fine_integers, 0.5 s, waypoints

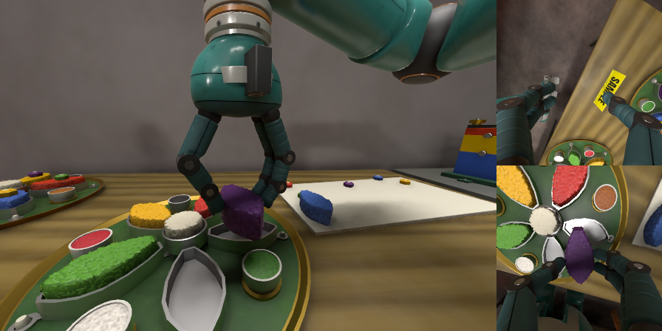R 359 -63 94, 1 0 -100, 19 -98 1, 40, tips 0 -29 145, 12 28 146, -12 28 147. L 304 442 153, 0 1 -100, 99 17 0, 70, tips 0 44 145, 12 -43 146, -12 -43 147. Base. Camera 187 -25 170, 94 -26 -23, -26 -96 0
35898,-6282,9421,31219,3042,174,3972,0,-2878,14510,1152,2817,14645,-1151,2791,14681,30432,44241,15306,-20179,-23987,-66,6950,0,4374,14549,1152,-4273,14650,-1151,-4301,14692,0,0,0

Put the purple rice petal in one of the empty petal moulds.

32229,-935,6566,31271,2904,55,2500,0,-2380,14394,1152,2492,14567,-1151,2337,14593,30426,44241,15303,-20187,-23997,-59,6978,0,4365,14537,1152,-4276,14649,-1152,-4367,14683,2,0,0
